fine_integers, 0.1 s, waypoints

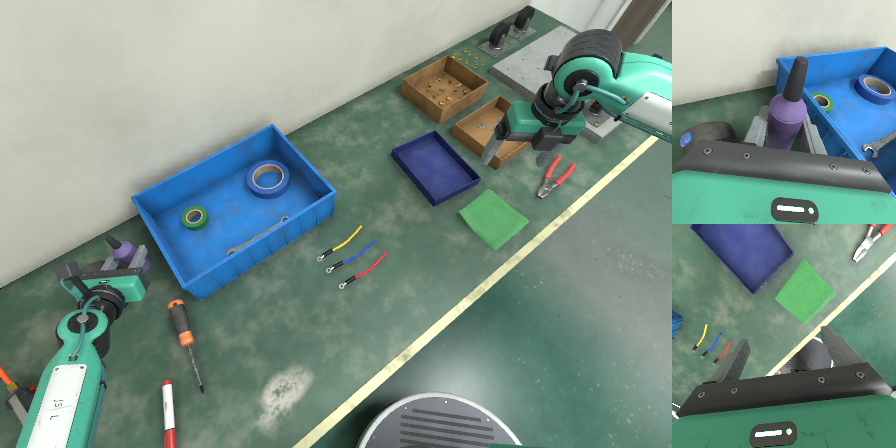R 627 68 252, 6 3 -100, 10 -99 -3, 96. L 399 819 99, 89 22 -39, 24 -97 -1, 38. Camera 138 351 771, 50 6 -86, 13 -99 0
62651,6810,25195,-31059,-1515,-884,9563,39856,81890,9900,-24887,-2925,-16528,3784

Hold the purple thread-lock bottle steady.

61662,9573,24968,-30712,-2707,-1518,8863,38955,79381,16539,-24931,-2810,-16589,2696
